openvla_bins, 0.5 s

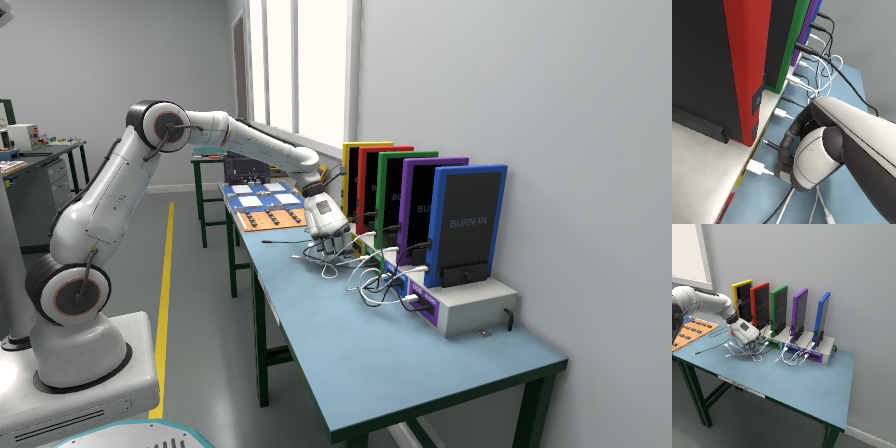R 21 91 1113, 20 84 51, 35 43 -83, 0, tips 23 56 155, 26 75 157, 9 64 89, -14 62 79, -31 59 72. Base. Camera 452, 2 -95 -30

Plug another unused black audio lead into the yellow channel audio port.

130 124 125 128 128 128 0 127 129 127 128 128 128 128 128 128 128 128 128 128 128 128 128 128 128
